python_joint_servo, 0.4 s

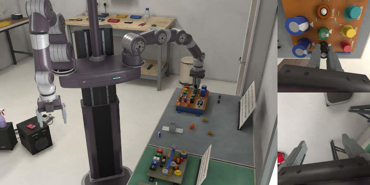R joints 16 18 27 125 0 11 -16, 319 -260 245, 0 0 -100, 0 100 0, 94. L joints 111 85 3 48 0 44 24, -128 685 75, 0 0 -100, -70 -71 0, 20. Torso joints 916. Base. Camera 1402 -136 938, -85 22 -47, 26 97 -1
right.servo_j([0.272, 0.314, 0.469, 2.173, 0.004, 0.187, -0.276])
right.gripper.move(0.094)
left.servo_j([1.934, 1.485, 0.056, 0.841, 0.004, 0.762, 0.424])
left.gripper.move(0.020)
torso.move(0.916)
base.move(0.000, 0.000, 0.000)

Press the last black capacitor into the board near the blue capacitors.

left.servo_j([1.933, 1.522, 0.045, 0.806, 0.004, 0.771, 0.425])
left.gripper.move(0.000)
